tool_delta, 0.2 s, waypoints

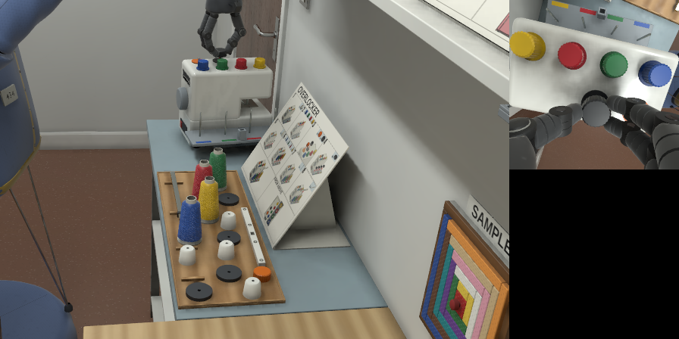R -52 625 2050, -1 100 0, -88 -1 -47, 27, tips 0 -25 176, 15 25 177, -15 24 178. Base. Camera 905, 3 45 89, 100 -8 0

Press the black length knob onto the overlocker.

R500500504500500500485t500528487i500476491m500478491 B500500500
